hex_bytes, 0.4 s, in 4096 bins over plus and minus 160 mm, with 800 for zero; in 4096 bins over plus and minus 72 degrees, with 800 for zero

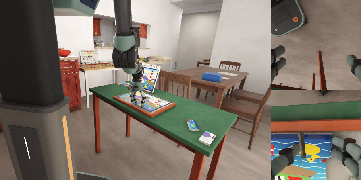R 41 386 882, 11 99 -11, -69 15 71, 53, tips 0 -36 145, 12 35 147, -12 35 147. L -538 237 876, 0 100 0, -80 0 60, 103, tips 0 61 145, 12 -59 147, -12 -59 147. Base. Camera 422, 2 32 95, 100 -5 0

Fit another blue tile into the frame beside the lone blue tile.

80177F7DA8008008009338008008008008008008008008008037F77FC8008008002DB800800800800800800800800800800800800
